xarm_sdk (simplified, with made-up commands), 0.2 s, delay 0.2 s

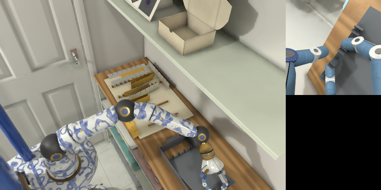R 548 -517 109, -8 -69 -72, 10 71 -69, 34, tips 0 -17 141, 28 7 145, -28 8 145. Base. Camera 41 -672 1126, 41 57 -72, 80 -60 -1
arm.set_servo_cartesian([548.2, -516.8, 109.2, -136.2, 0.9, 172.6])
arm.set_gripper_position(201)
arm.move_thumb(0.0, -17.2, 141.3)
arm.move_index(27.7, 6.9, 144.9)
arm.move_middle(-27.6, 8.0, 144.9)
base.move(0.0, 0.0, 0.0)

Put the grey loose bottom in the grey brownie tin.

arm.set_servo_cartesian([554.0, -473.2, 75.5, -135.6, 1.3, 173.0])
arm.set_gripper_position(112)
arm.move_thumb(0.0, -16.5, 141.2)
arm.move_index(6.4, 3.7, 137.6)
arm.move_middle(-7.5, 4.4, 137.5)
base.move(-0.1, -0.2, 0.0)
